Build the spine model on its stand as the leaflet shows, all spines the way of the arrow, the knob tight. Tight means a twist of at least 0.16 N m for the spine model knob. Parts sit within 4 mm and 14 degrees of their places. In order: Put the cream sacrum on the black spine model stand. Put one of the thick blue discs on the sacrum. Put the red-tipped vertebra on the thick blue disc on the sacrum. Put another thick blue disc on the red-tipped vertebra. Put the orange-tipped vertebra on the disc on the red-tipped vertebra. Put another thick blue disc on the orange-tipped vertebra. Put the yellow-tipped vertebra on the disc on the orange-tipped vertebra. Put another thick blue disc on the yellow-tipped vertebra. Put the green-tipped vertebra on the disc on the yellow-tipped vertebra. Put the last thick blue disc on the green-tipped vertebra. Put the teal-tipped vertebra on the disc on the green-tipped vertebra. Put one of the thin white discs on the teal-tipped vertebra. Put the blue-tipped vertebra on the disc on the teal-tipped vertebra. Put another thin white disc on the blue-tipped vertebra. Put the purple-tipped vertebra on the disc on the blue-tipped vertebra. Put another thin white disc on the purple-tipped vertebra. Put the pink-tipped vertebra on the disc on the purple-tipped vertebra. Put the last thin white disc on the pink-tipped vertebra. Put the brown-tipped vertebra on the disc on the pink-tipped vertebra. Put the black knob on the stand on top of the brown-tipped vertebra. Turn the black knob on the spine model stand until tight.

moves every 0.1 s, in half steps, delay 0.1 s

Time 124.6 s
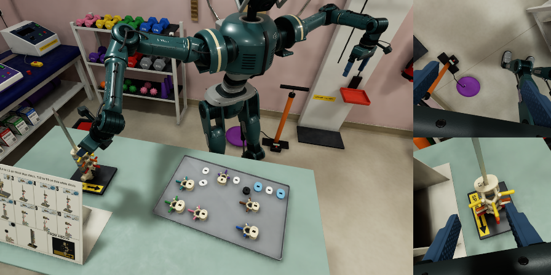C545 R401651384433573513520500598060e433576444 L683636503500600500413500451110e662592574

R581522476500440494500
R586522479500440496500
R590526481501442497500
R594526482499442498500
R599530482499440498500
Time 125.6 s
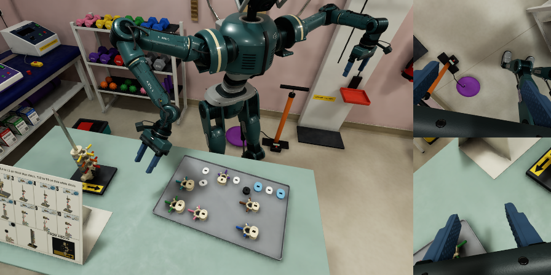C545 R452665375457574448422499563060e434576443 L683636503500600500413500451110e662592574

R621534492496442502500
R621534494496440502500
R620534497496440500500
R622534500496442500500
R621534503496442500500
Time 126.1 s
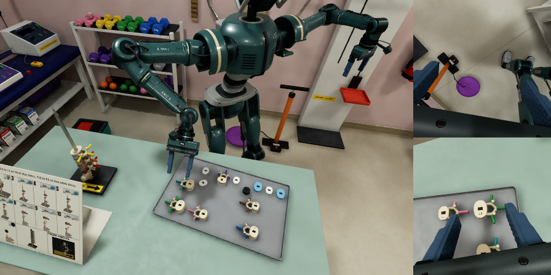C545 R484675373490571431401499514060e434591434 L683636503500600500413500451110e662592574

R623534504496442500500
R622534505497442499500
R623532509497442499500
R622532511497442499500
R624530515497442497500
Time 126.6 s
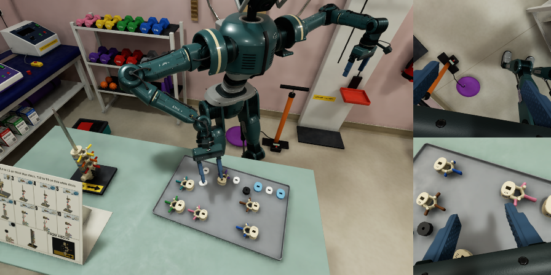C545 R516684375526570433408499462060e437611428 L683636503500600500413500451110e662592574

R620530517499442498500
R619528519499440498500
R616526523500440500500
R610522523500442500500
R597518524503446501500
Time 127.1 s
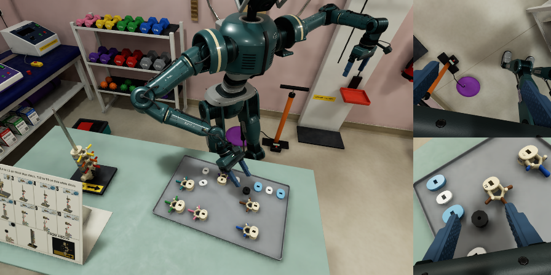C545 R547691380557569456440499420060e448628422 L683636503500600500413500451110e662592574

R578514521503454501500
R557510517501464502500
R538508512501476502500
R520504507501486502500
hold
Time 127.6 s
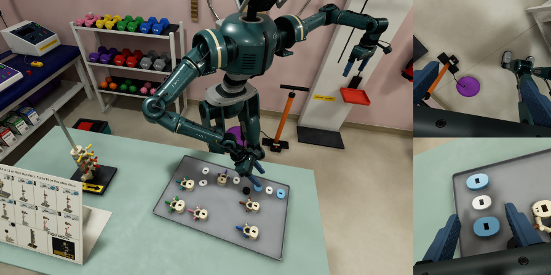C545 R562694383566571475465499406060e457630414 L684636503500600500413500451110e662592574

R503500501
hold
hold
R500516500
R500532500
